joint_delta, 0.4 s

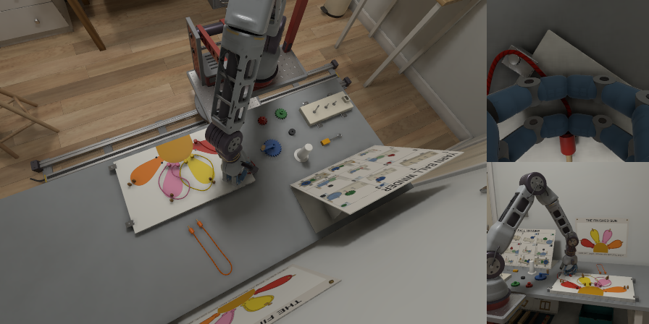R joints 42 30 120 30 30 -13, 708 -274 24, 21 15 -97, 58 -82 0, 0, tips 18 -6 132, 18 5 132, -18 6 131, -18 -7 131. Torso joints 341. Base. Camera 891 -418 790, -27 22 -94, 42 90 9

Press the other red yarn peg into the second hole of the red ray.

R527449510533553458500t500507495i500489493m500489494r500511494 B500500500
